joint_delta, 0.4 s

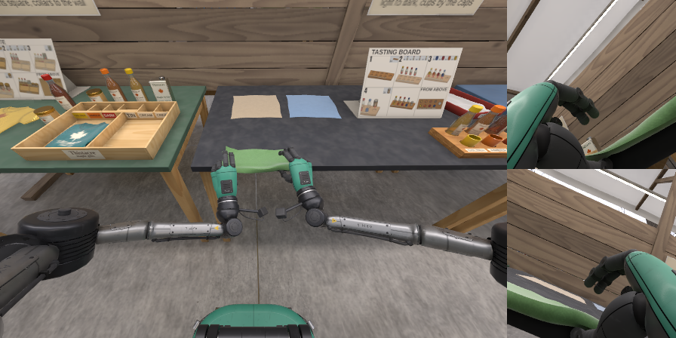R joints 60 49 -96 102 -66 -60 138, 578 -103 26, 84 31 -45, 47 -1 88, 50, tips 15 14 125, 23 79 125, 6 80 126, -10 40 66, -22 39 59. L joints 62 29 -103 93 -57 -95 113, 572 88 27, 94 19 -30, -30 0 -95, 50, tips 15 -14 124, 24 -79 126, 6 -80 126, -10 -40 66, -21 -39 59. Torso joints 219. Base. Head 0 38. Camera 152 0 449, 68 0 -73, 0 -100 0

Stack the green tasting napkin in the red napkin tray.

R496498499497495498503487t500507500i500493500m500491500r500500500l500500500 L497498499494498500504487t500494500i500507499m500508500r500500500l500500499 B500500500
